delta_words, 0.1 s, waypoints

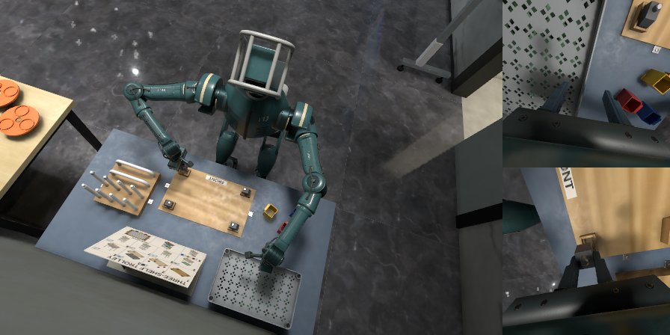R -230 1220 550, 9 99 8, -30 10 -95, 27. L 178 1148 90, 0 100 1, 30 -1 95, 64. Base. Camera 1949, 9 91 41, 99 -10 0

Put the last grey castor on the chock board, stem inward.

R down 20 tipaway 0 close 27 L down 1 tipaway 0 B500500500
